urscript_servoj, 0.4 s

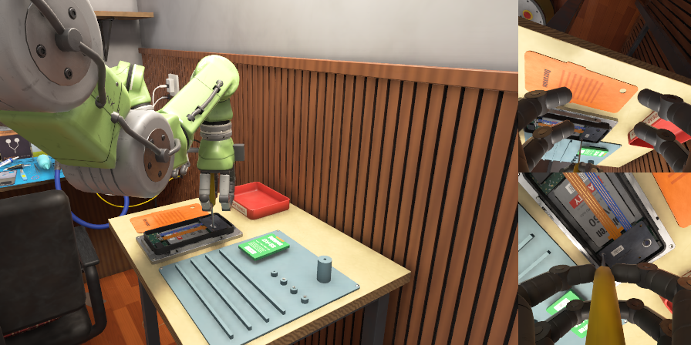R joints -36 36 -2 72 131 133 121, 511 109 891, 0 0 -100, 70 72 0, 11, tips 19 -14 130, 18 13 130, -18 5 129, -18 -5 130. L joints 30 -3 60 40 158 130 -60, 505 324 896, 9 -41 -91, 98 22 0, 60, tips 18 38 139, 18 -38 139, -18 -38 138, -18 38 138. Torso joints 768. Base. Camera 116 -478 1218, 61 72 -34, 76 -65 0
servoj([-0.6217, 0.6271, -0.0376, 1.2482, 2.2826, 2.3207, 2.1105]) # right
rq_move(234) # right
set_thumb([0.019, -0.014, 0.130]) # right
set_index([0.018, 0.013, 0.130]) # right
set_middle([-0.018, 0.005, 0.129]) # right
set_ring([-0.018, -0.005, 0.130]) # right
servoj([0.5196, -0.0468, 1.0448, 0.6908, 2.7532, 2.2627, -1.0445]) # left
rq_move(134) # left
set_thumb([0.018, 0.038, 0.139]) # left
set_index([0.018, -0.038, 0.139]) # left
set_middle([-0.018, -0.038, 0.138]) # left
set_ring([-0.018, 0.038, 0.138]) # left
set_torso([0.768])
set_base([0.000, 0.000, 0.0000])

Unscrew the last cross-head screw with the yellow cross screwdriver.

servoj([-0.6385, 0.6529, -0.0008, 1.1484, 2.3247, 2.2660, 1.2197]) # right
rq_move(255) # right
set_thumb([0.018, -0.005, 0.125]) # right
set_index([0.018, 0.001, 0.124]) # right
set_middle([-0.018, -0.005, 0.123]) # right
set_ring([-0.018, 0.006, 0.123]) # right
set_middle([-0.018, -0.038, 0.139]) # left
set_ring([-0.018, 0.038, 0.139]) # left
set_base([0.000, 0.000, 0.0001])
